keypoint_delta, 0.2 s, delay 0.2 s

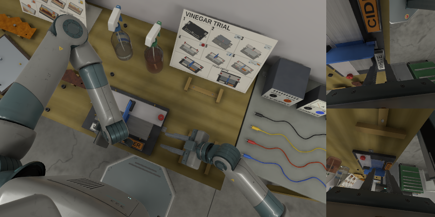R 14 855 112, -72 64 29, -37 0 -93, 38. L -281 934 174, -47 86 20, -38 0 -92, 25. Base. Camera 974, 0 96 28, 100 0 0

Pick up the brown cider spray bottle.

R500500500500500500500500500 L501493500494499488504499512 B500500500
